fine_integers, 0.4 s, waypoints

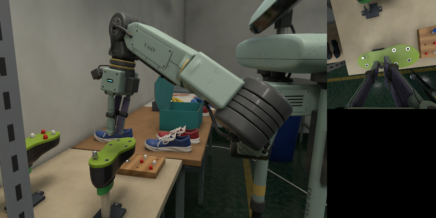R 619 39 240, 18 1 -98, -52 -85 -10, 12. Camera 568 680 420, -12 -97 -21, -99 12 0
61946,3874,24003,-29557,8414,-2608,1206

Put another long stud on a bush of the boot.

63367,9543,22521,-30722,6051,-264,254
